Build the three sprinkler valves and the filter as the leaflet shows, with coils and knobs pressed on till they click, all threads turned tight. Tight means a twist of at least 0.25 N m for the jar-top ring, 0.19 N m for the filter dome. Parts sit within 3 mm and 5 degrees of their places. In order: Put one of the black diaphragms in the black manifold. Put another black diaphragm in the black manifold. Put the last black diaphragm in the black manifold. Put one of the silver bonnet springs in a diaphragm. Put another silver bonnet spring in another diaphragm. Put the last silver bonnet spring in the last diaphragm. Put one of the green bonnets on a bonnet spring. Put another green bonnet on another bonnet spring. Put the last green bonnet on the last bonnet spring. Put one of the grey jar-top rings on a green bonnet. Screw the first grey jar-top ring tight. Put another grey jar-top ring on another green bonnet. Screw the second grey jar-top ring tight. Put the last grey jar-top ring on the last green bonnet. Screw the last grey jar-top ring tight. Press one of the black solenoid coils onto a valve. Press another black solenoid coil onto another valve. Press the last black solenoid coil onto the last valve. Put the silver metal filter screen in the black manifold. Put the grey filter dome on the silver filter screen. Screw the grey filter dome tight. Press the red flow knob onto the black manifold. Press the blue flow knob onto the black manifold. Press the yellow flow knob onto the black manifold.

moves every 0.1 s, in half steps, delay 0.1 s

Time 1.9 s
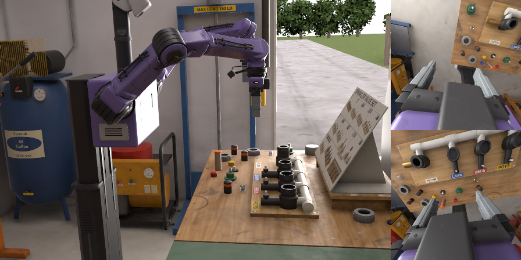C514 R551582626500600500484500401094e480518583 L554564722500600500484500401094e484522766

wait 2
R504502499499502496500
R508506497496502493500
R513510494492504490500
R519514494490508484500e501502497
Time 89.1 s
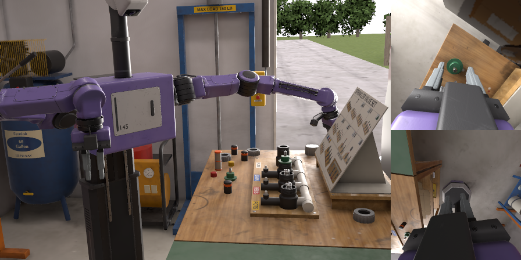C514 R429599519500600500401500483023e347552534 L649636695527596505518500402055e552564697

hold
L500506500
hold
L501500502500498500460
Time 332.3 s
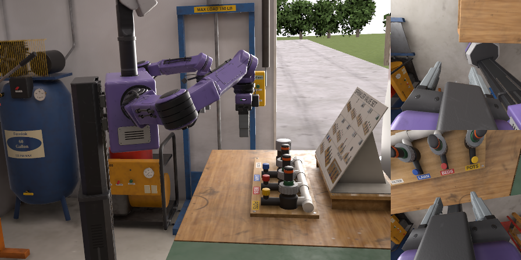C514 R536590585501600500484500401069e485556521 L508599738500600500468500405069e435555780

hold
hold
hold
hold
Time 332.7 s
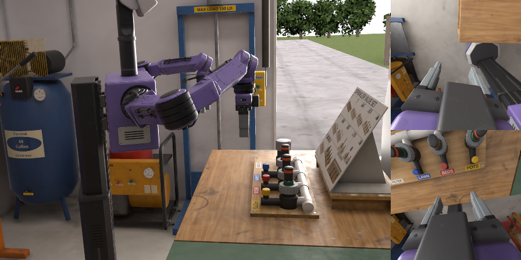C514 R536590585500600500484500401069e485556521 L508599738500600500468500405069e435555780

hold
hold
hold
hold
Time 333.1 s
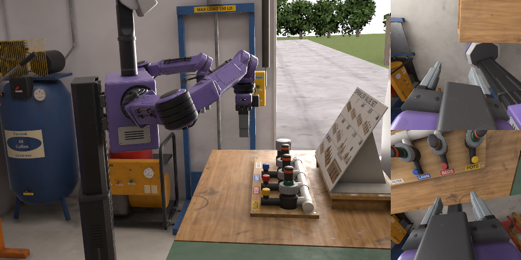C514 R536590585500600500484500401069e485556521 L508599738500600500468500405069e435555780

done
